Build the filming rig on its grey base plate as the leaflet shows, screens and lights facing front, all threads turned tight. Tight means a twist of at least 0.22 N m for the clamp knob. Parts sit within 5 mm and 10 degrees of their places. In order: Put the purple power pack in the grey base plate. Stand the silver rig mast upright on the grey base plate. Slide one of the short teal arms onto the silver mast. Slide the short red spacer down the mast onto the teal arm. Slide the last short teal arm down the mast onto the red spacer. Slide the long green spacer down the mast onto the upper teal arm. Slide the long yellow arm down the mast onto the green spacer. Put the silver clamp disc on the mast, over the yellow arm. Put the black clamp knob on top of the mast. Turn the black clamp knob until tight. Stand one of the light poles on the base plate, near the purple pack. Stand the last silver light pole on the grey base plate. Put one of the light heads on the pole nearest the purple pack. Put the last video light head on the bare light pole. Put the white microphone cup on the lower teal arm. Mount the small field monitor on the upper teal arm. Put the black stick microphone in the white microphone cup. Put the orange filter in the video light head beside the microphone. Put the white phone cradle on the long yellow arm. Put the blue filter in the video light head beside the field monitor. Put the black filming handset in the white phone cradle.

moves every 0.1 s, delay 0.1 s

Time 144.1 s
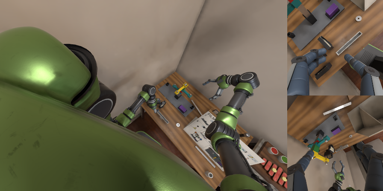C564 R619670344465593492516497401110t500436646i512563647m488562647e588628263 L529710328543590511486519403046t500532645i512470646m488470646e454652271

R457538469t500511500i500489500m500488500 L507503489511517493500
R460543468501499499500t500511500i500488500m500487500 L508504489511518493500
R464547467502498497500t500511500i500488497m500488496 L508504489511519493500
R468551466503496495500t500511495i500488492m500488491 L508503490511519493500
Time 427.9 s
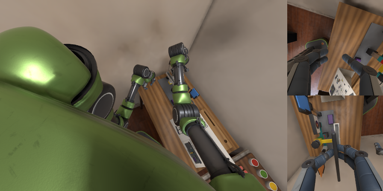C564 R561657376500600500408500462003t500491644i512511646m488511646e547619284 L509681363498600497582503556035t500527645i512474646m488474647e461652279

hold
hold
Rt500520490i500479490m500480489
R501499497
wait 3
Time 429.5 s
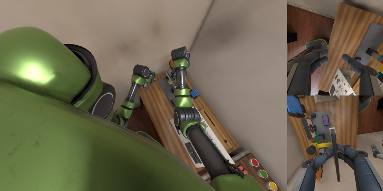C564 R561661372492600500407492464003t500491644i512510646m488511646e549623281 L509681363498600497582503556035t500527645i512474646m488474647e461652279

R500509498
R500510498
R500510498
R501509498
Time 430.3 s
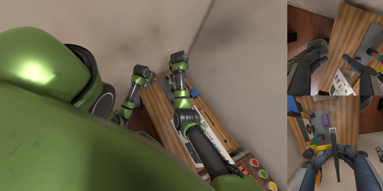C564 R561668372492600500407492464003t500491644i512510646m488511646e549625280 L509681363498600497582503556035t500527645i512474646m488474647e461652279

hold
hold
Rt500510495i500489495m500489495
Rt500501500i500499500m500499500
R500498499t500499500i500501500m500501500
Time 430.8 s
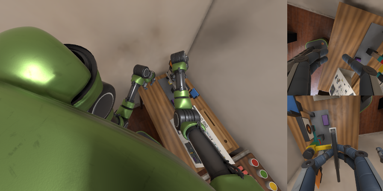C564 R561668372492600500407492464003t500490644i512510646m488511646e549624280 L509681363498600497582503556035t500527645i512474646m488474647e461652279

R499499501t500498500i500503500m500503500
R497499509t500497499i500504499m500504499
R497499516t500491500i500508500m500508500
R504498519t500487500i500511500m500511500
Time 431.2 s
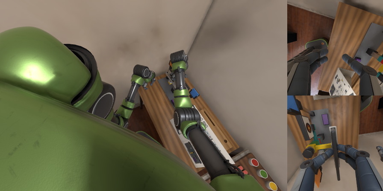C564 R560668374492600500407492464010t500487644i512514646m488514646e549623281 L509681363498600497582503556035t500527645i512474646m488474647e461652279

R512498517t500489501m500509501
R517499512500500500500
R517499507
R513499503
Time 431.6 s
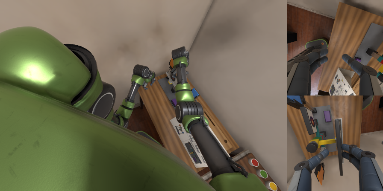C564 R564667380492600499407492464032t500475645i512524646m488524647e551617286 L509681363498600497582503556035t500527645i512474646m488474647e461652279

R508499502
R505500500i500499500
hold
Ri500497500m500496499
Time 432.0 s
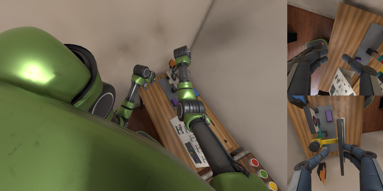C564 R566667381492600500407492464035t500475645i512527647m488527647e552615288 L509681363498600497582503556035t500527645i512474646m488474647e461652280

Ri500496500
Ri500495500m500495499
Rm500494499
R501500498i500494499
R499500497i500493499m500493499
R498500496m500493498
R497500496m500493498
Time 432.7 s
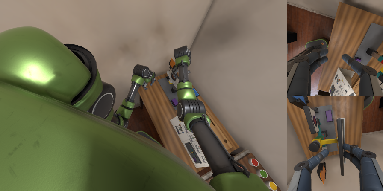C564 R566667381491600500407492464035t500475645i512527647m488527647e552615288 L509681363498600497582503556035t500527645i512474646m488474647e462652280

R496500496i500494498
R495500496i500495499m500495499
R495499495
R495499495i500498500
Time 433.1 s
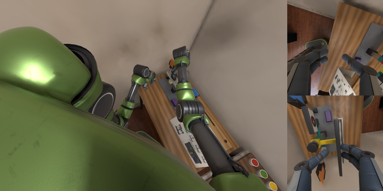C564 R565667380492600500407492464030t500475645i512522646m488522646e551616287 L509681363498600497582503556035t500527645i512474646m488474647e461652279

R495499496m500499500
R495499496i500501499
R495499496i500501499m500501500
R495499496i500503500m500502501
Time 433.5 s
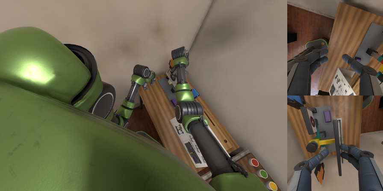C564 R563667379492600500407492464029t500475645i512521646m488521646e550617286 L509681363498600497582503556035t500527645i512474646m488474647e461652279

R496496496i500503501m500503501
R498490497m500503501
R500482497
R501475497
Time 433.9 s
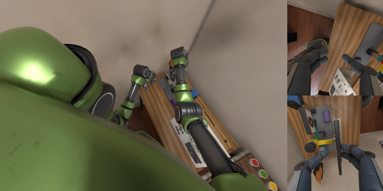C564 R561667379492600500407492464031t500475645i512523646m488523647e550618286 L509681363498600497582503556035t500527645i512474646m488474647e461652279

R501468496i500501500
R501462493501500500500
R501457489501499499500
R501452484502499499500
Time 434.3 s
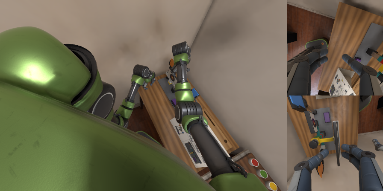C564 R562656378492600500407492464032t500475645i512524646m488524647e550617286 L509681363498600497582503556035t500527645i512474646m488474647e461652279

R501449480503498499500
R501446476503498498500
R502447475503498498500
R501449476503499498500
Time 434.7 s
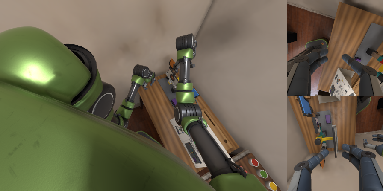C564 R562639372493600503408495462032t500475645i512525646m488524647e549619285 L509681363498600497582503556035t500527645i512474646m488474647e461652279

R501456479502499499500
R501465483502499499500
R501475487
R501485491
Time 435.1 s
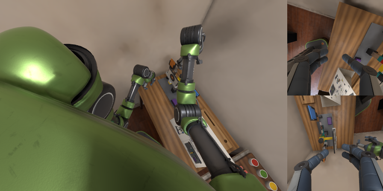C564 R562624365495600507408498461032t500475645i512525646m488524647e549619285 L509681363498600497582503556035t500527645i512474646m488474647e461652279

R500492495
R500496497
R500498498
hold
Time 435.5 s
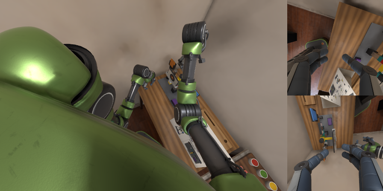C564 R562620364496600507408499460032t500475645i512525646m488524647e549619285 L509681363498600497582503556035t500527645i512474646m488474647e461652279

hold
hold
hold
hold
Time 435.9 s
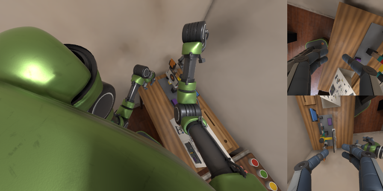C564 R562620363496600507408499460032t500475645i512525646m488524647e549618285 L509681363498600497582503556035t500527645i512474646m488474647e461652279

hold
hold
hold
hold
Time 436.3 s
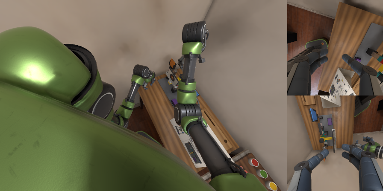C564 R562620364496600507408499460032t500475645i512525646m488524647e549618285 L509681363498600497582503556035t500527645i512474646m488474647e461652279

done
